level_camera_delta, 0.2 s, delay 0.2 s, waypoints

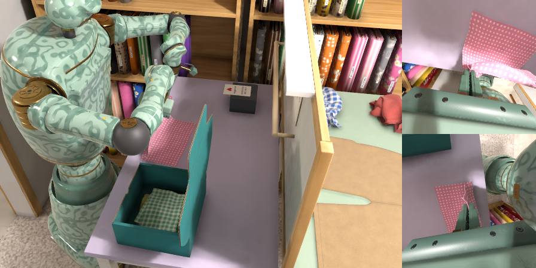R -169 804 949, -20 98 4, -97 -20 16, 3. L -134 807 1133, -19 98 3, -21 -1 -98, 3. Base. Camera 944, 0 66 75, 100 0 0

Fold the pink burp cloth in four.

R470490505500500498503 L478488502500501503497 B499500500
